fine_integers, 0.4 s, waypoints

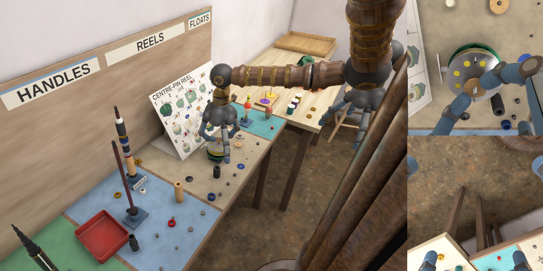R 505 7 185, 0 0 -100, 0 100 0, 195, tips 0 -110 179, 109 0 179, 0 109 179, -109 0 179. L 382 490 95, 0 0 -100, 50 -87 0, 24, tips 0 22 163, 127 0 173, 0 -22 163, -122 0 174. Base. Camera -391 301 764, 74 24 -63, 31 -95 0
50534,673,18495,-2,-31400,18,19540,0,-10959,17893,10938,2,17899,1,10939,17899,-10940,2,17899,38152,49013,9528,-30338,-8151,65,2412,0,2175,16292,12667,-20,17251,13,-2198,16295,-12203,6,17420,0,0,0

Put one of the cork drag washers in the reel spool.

50547,669,18489,-2,-31398,10,19540,0,-10955,17894,10935,2,17900,1,10935,17900,-10935,2,17900,38172,49043,7520,-30337,-8146,38,891,0,1851,16076,13212,-19,16851,19,-1631,15919,-12169,6,17438,-4,2,-4
